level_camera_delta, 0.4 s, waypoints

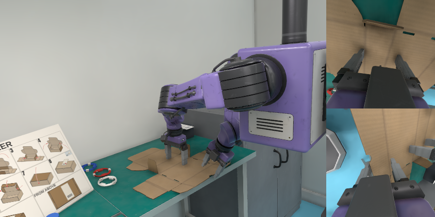R 154 481 966, -34 87 36, -60 -49 63, 57. L 18 488 1109, -3 100 3, 69 4 -73, 92. Base. Camera 504, -2 21 98, 100 9 0

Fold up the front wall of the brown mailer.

R490463510500500500499 L500512501502500502501 B500500500
